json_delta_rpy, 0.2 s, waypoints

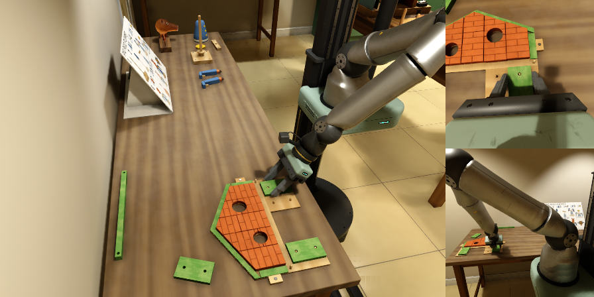R 325 -364 23, 0 -60 -80, -100 0 0, 51. Base. Camera 926 -638 690, -76 16 -63, 21 98 0

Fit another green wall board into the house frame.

{"arm": {"rotation": {"roll": 0.1, "pitch": 0.0, "yaw": 0.0}, "grip": 0.60}}
